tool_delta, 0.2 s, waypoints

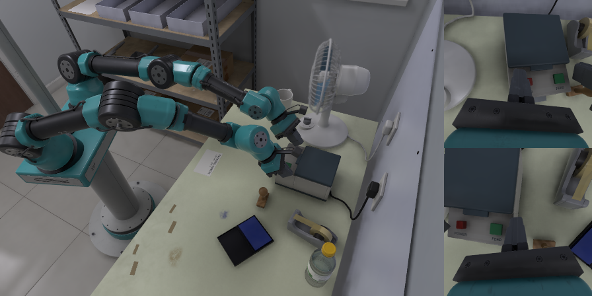R 148 798 573, 58 80 -13, -21 0 -98, 0. L 207 785 700, 57 65 -50, -66 0 -75, 0. Camera 908, -7 75 66, 100 9 0

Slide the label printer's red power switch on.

R513497483500501500501 L500484464500495499540
